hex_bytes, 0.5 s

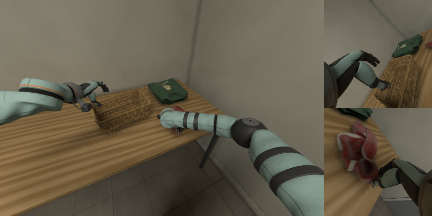R 102 519 433, 1 100 1, 79 -1 61, 0, tips 14 31 105, 19 43 106, 3 37 104. L -249 251 389, 7 88 47, -13 47 -87, 60, tips 12 -3 104, 18 -76 105, 3 -75 105. Base. Head 0 30. Camera 563, 0 62 78, 100 0 0

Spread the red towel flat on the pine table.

8368445AD7A082F75EFFF80080080080080080080080080080080080080080080040B800800800800800800800800800800800800800800
